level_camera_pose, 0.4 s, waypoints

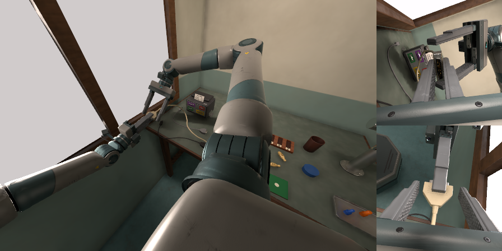R -192 401 520, -43 74 -51, -87 -18 47, 78. L -194 403 513, 48 -6 87, 13 -98 -14, 15. Camera 593, 0 67 74, 100 0 0
R452600380457574449413482547078 L451601378548494587513402486015

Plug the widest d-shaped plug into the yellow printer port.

R453600380457575450414482547043 L451601378548494587512402486000
